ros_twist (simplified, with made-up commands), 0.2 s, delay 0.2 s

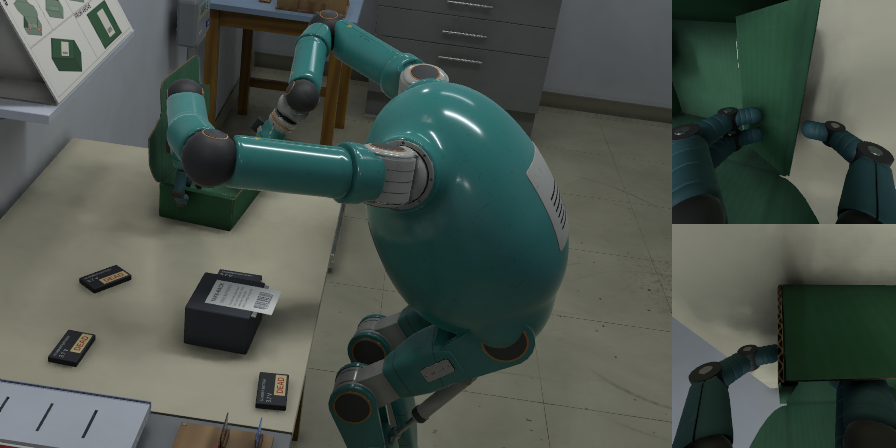R 468 -113 26, 52 4 -85, -6 100 0, 5, tips 0 -12 128, 12 10 129, -12 9 129. L 511 104 57, 1 -21 -98, -3 98 -21, 38, tips 0 26 129, 12 -29 133, -12 -29 132. Base. Camera -104 1819 972, 15 -87 -46, -97 -23 11

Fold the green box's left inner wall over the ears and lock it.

right_twist: {linear: {x: 0.000, y: 0.000, z: 0.000}, angular: {x: 0.00, y: 0.00, z: 0.00}}
right_gripper: {position: 0.000}
right_thumb: {thumb_x: 0.000, thumb_y: 0.000, thumb_z: 0.000}
right_index: {index_x: 0.000, index_y: 0.000, index_z: 0.000}
right_middle: {middle_x: 0.000, middle_y: 0.000, middle_z: 0.000}
left_twist: {linear: {x: -0.001, y: 0.004, z: -0.053}, angular: {x: 0.31, y: -0.01, z: 0.00}}
left_gripper: {position: 0.035}
left_thumb: {thumb_x: 0.000, thumb_y: 0.000, thumb_z: 0.000}
left_index: {index_x: 0.000, index_y: 0.015, index_z: -0.006}
left_middle: {middle_x: 0.000, middle_y: 0.008, middle_z: -0.004}
cmd_vel: {linear: {x: 0.000, y: 0.000}, angular: {z: 0.00}}
